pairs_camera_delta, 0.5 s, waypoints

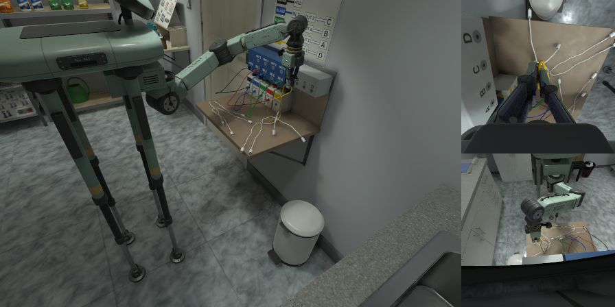R 275 -323 1095, 3 75 66, -81 41 -42, 3. Base. Camera 1495, 2 -78 -63

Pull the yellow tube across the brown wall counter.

position x=+27 y=+15 z=-30 rotation rx=+0.8 ry=+0.9 rz=-3.5 grip=-3 | base forward=+0 left=+0 turn_left=+0.0
